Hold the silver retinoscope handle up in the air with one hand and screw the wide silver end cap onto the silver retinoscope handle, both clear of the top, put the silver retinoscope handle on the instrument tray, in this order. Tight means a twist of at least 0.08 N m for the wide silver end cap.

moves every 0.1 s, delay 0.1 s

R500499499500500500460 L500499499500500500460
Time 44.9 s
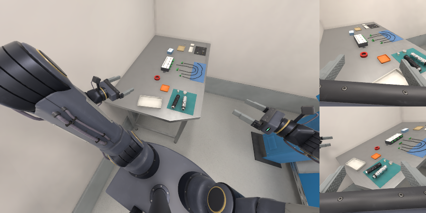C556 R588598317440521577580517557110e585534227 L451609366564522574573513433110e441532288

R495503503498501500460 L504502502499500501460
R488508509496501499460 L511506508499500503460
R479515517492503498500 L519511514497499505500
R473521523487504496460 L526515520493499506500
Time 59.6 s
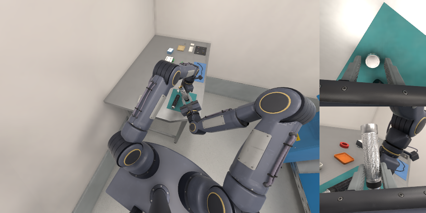C556 R541635362487509599586452515029e583561290 L550666391500600500517500401046e506571336

L499501499
hold
L500499499500500500472
hold
hold
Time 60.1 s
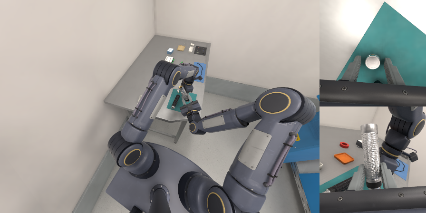C556 R541635362487509599586452515029e583561290 L550667391500600500517500401046e506571337

hold
hold
hold
hold
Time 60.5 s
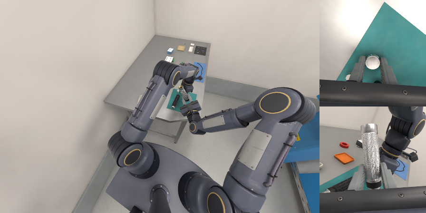C556 R541635362487509599586452515029e583561290 L550667391500600500517500401028e506571337

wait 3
L500488499500500499500
L500475499500499498500
L500459499498497496500
L500452498496496494500
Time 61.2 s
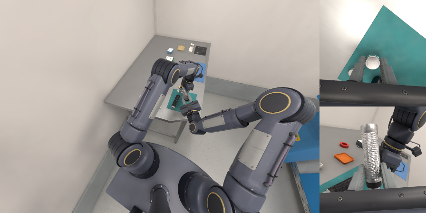C556 R541635362487509599586452515029e583561290 L550662391501600500517500402028e505568336

L500446497494494491500
L498445494493493489500
L492446491492492488500
L485448487491491488500
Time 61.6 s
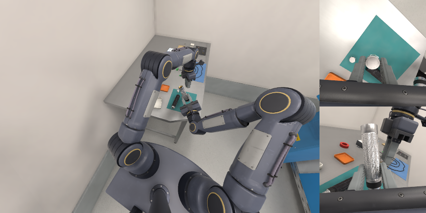C556 R541635362487509599586452515029e583561290 L550638389516598492526488404028e496560334

L478453483490491488500e459476492
L473456480490492487500
L467460477490492488500
L465465474490493489500
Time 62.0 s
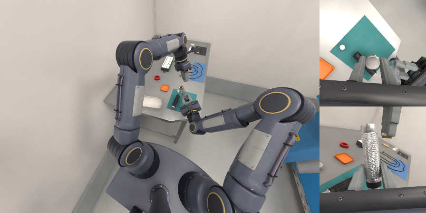C556 R541635362487509599586452515029e583561290 L542621383533593483533472410028e479549330

L465470472491494491500
L469478472492495492500
L483494475494496495500
L497508479496498497500
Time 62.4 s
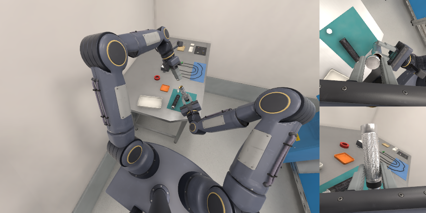C556 R541635362487509599586452515029e583561290 L527608371549584475537455419028e463540320

L506514486498499499500
L507512492499500499500
L505507496
hold
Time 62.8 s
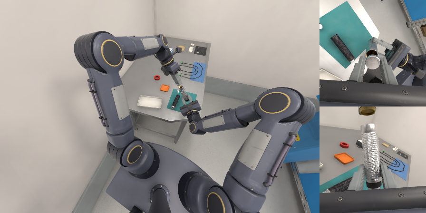C556 R541635362487509599586452515029e583561290 L528613366551582473536451421028e460539318

hold
L502503499
L504506498
L504507498
L504505497
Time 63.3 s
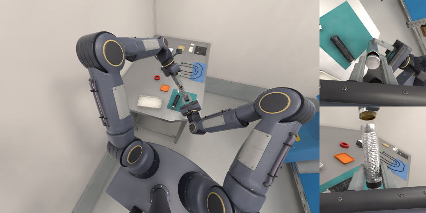C556 R541635362487509599586452515029e583561290 L529615366551582473536451421028e461539319

L503505497
L503504497
L502503498
L502502498502503499500
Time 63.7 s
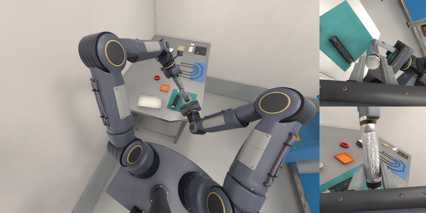C556 R541635362487509599586452515029e583561290 L530617366551582473536451420028e462540320

L501501498512518494500
L501500498523536489500
L500500498528545486500
L500500499529546485500
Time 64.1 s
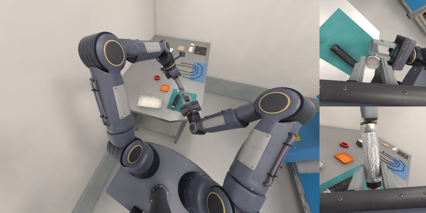C556 R541635362487508599586452515029e583561290 L531618365550582473509464407028e461540321

L500500499530546485500
L500500499530547485500
L500500498530547485500
L500501499530547485500
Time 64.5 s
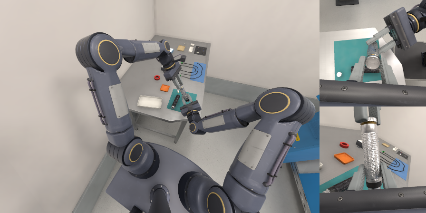C556 R541635362487508599586452515029e583561290 L531618365551582473451502413028e457542322

L500500499530547485500
L501500499529547485500
L501500499529547485500
L500501498529546485500
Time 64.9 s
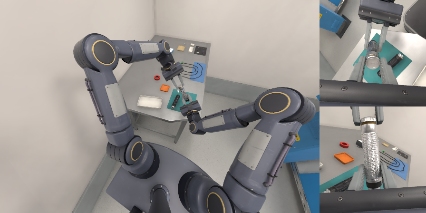C556 R541635362488509599586452515029e583561290 L531618365551582473414548483028e454543324

L500501498530547485500e489508507
L500500499530546486500
L500500499530547486500
L501501499529546486500
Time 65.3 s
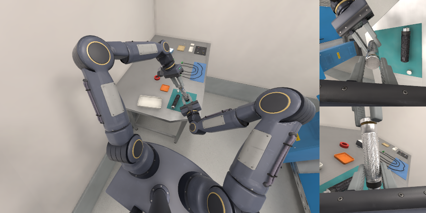C556 R541635362487509599587452515029e583561290 L531618365551582474441556559028e449546326

L501501499529546486500
L501501499529546486500
L500500499530547485500
L501500499530547485500
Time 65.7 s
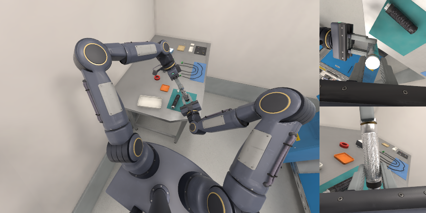C556 R541635362487508599587452515029e583561290 L531618366551582473506528596028e446549329

L501500499530546485500
L501499499530546485500
L500499499529546485500
L500499499529546485500e489516512
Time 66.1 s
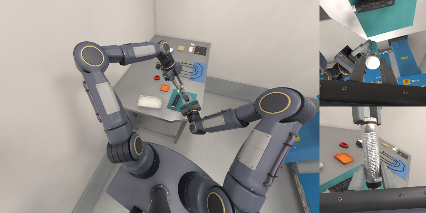C556 R541635362487508599586452515029e583561290 L531618366551582473568481570028e442553332

L500498499529546485500
L500498500528544486500
L500498499517528491500
L500499499506510497500
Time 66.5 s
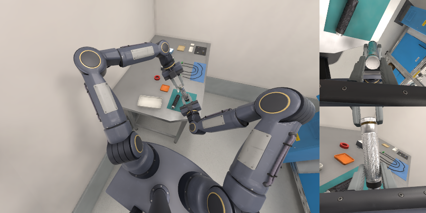C556 R541635362487508599586452515029e583561290 L531617366551582473585447500028e437560337

L500498499
hold
L500499499500500500511
hold
hold
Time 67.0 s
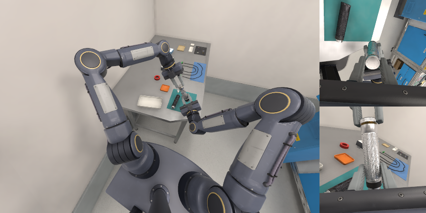C556 R541635362487508599586452515029e583561290 L531617366551582473583445490028e437561337

hold
L500499499498497501500
L500499499489481506500
L500499498478464512500
